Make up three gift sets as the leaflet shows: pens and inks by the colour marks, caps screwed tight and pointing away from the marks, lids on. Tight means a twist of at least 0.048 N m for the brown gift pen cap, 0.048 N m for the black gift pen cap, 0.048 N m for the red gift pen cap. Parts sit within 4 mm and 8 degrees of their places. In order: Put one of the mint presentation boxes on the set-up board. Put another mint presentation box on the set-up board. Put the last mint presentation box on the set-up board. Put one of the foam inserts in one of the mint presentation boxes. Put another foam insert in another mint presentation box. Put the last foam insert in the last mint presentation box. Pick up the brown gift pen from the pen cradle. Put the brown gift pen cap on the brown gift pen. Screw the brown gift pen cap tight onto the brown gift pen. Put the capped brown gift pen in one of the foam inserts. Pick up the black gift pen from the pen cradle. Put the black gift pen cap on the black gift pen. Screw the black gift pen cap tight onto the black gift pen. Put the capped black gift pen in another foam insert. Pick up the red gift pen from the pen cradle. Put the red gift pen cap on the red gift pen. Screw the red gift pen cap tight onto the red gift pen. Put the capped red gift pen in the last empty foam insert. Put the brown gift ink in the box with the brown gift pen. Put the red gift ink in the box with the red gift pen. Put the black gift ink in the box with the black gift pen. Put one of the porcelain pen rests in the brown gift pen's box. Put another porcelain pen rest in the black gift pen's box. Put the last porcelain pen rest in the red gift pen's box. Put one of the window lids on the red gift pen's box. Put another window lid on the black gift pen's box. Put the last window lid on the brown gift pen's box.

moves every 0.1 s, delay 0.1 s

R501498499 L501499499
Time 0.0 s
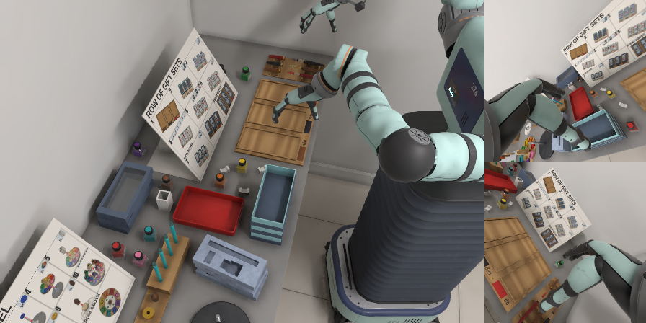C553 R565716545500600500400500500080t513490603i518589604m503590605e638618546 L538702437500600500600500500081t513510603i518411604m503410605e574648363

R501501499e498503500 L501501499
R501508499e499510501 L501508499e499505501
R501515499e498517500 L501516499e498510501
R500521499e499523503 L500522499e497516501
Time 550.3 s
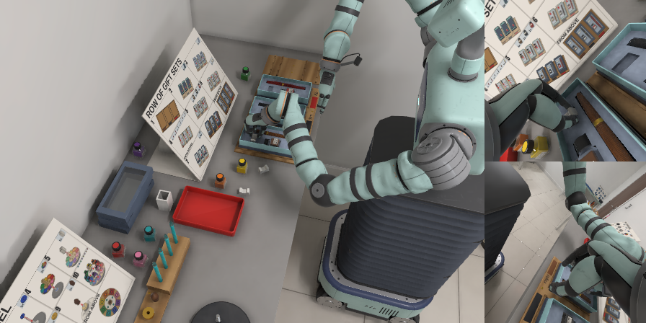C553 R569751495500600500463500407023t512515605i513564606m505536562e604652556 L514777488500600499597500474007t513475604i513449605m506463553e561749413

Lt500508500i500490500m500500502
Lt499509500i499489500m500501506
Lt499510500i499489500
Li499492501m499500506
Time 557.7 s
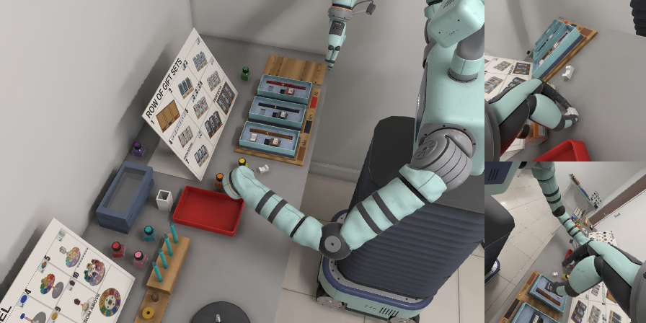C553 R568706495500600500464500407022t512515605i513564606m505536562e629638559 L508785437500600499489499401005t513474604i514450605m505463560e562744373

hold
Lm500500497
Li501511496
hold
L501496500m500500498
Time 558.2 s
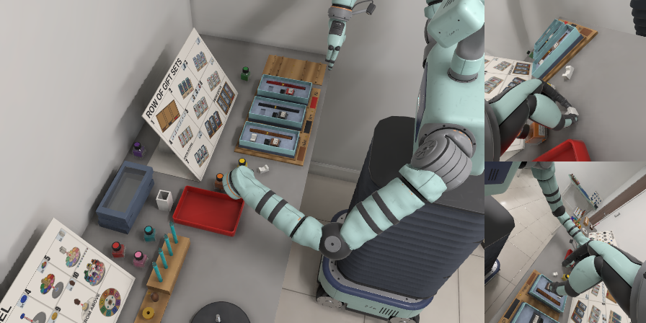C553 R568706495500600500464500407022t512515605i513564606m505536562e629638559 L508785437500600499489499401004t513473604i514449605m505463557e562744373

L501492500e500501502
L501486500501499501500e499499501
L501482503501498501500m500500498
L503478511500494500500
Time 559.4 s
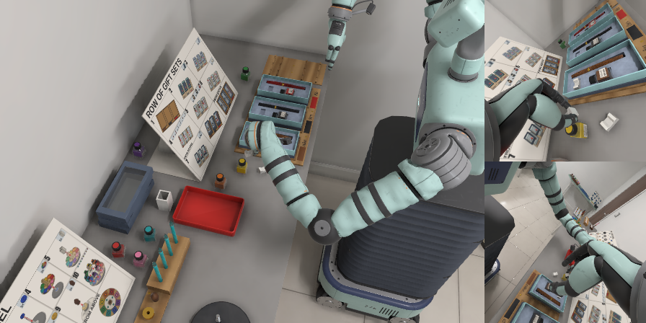C553 R568706495500600500464500407022t512515605i513564606m505536562e629638559 L513765465500600500536500407004t513473604i513450605m505463553e556742383

L509492543500478500500
L509494543501478501500
L509496543501479501500
L508498543500479500500
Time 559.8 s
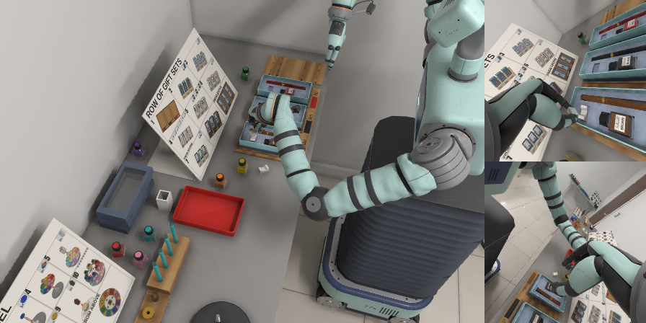C553 R568706495500600500464500407022t512515605i513564606m505536562e629638559 L517762487500600500568500427004t513473604i513450605m505463553e554741405

L508500543500478500500
L509504542500478501500e505487547
L508506541500479501500e506484545
L507508536500482501500e511487544
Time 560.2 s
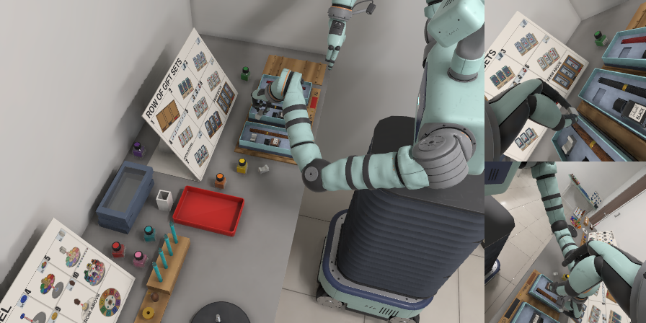C553 R568706495500600500464500407022t512515605i513564606m505536562e629638559 L520763504500600500586500449004t513473604i513450605m505463553e556738421

L507510530500485500500e514489539
L505508521501489500500e511489528
L503506512501493501500e506491517
L501502504500496501500e502494508
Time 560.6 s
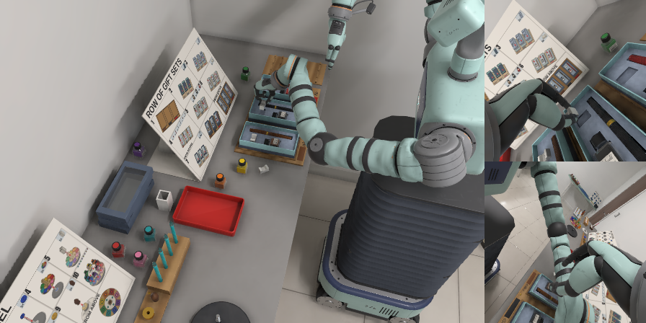C553 R568706495500600500464500407022t512515605i513564606m505536562e629638559 L522767518500600500595500470004t513473604i513450605m505463553e561733437

L501500499500499500500
hold
hold
L501498499
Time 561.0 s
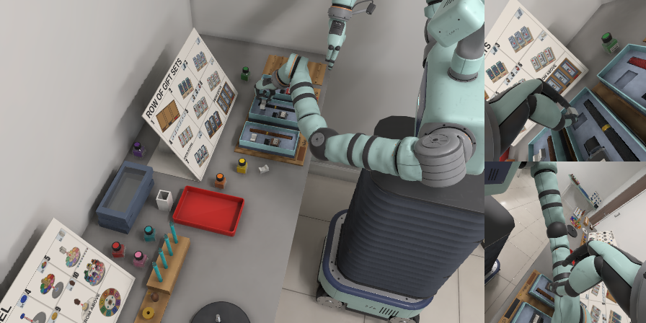C553 R568706495500600500464500407022t512515605i513564606m505536562e629638559 L522768519500600500596500473004t513473604i513450605m505463553e562732439

hold
L501500499500500501500
L501503498499500503500
L501506498497501505500e498497500
L501507498497501507500e497495500
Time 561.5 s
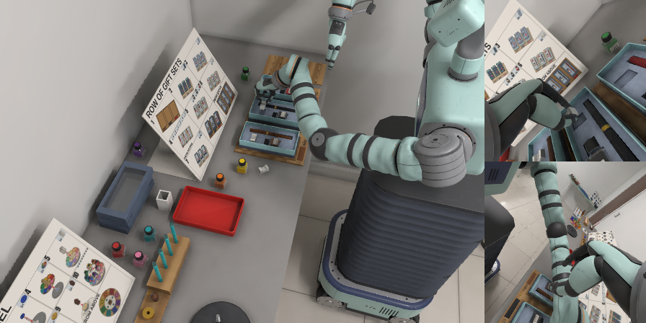C553 R568706495500600500464500407022t512515605i513564606m505536562e629638559 L522770519497600499596503473004t513473604i513450605m505463553e561732439

L501508498497501507500e500498501
L501508498497501506500
L501506498498501505500
L501504499e499498501
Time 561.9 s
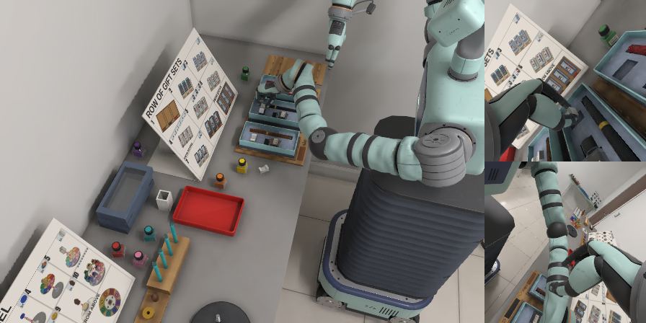C553 R568706495500600500464500407022t512515605i513564606m505536562e629638559 L522774519486599494595511471004t513473604i513450605m505463553e562732439

L501503499e497495501
L500501498e498495501
L501500498e499496501
L502500499e500498502
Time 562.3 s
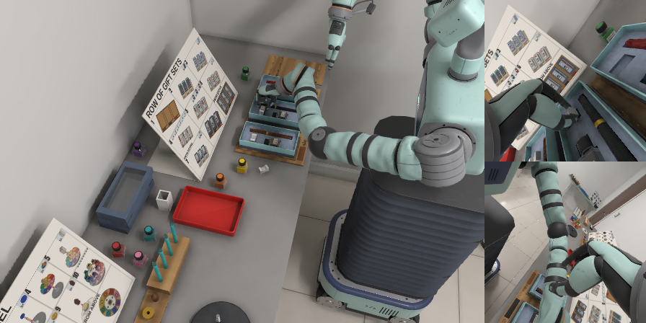C553 R568706495500600500464500407022t512515605i513564606m505536562e629638559 L522775519485599494595513471004t513473604i513450605m505463553e561730439

L502500500
L503499500
L502498499500500499500
L501499499500500498500
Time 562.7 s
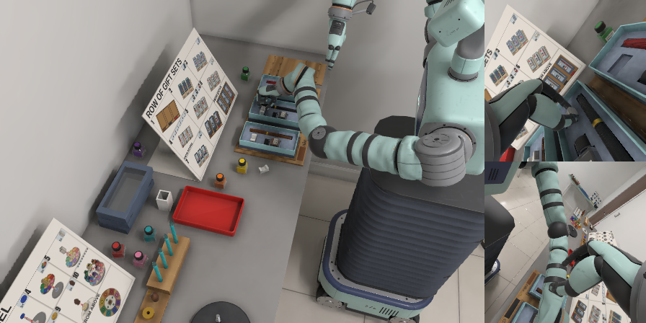C553 R568706495500600500464500407022t512515605i513564606m505536562e629638559 L522776519485599494595512471004t513473604i513450605m505463553e561730440

L500500499501500496500
L500500498502500495500
L499499498502500494500
L498499498502500493500
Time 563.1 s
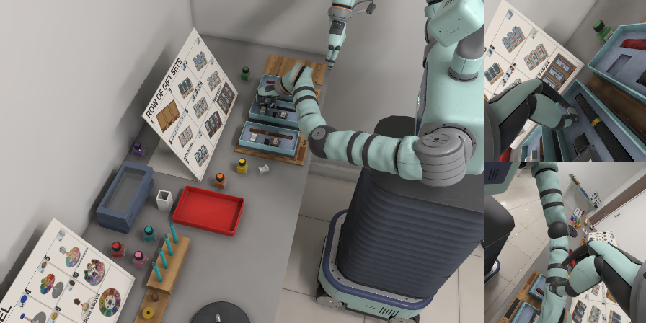C553 R568706495500600500464500407022t512515605i513564606m505536562e629638559 L522777519492600496595506471004t513473604i513450605m505463553e561730439

L499499498502500493500
L499499498502499494500
L499499498501499496500t502489496i501510497m500499499
hold
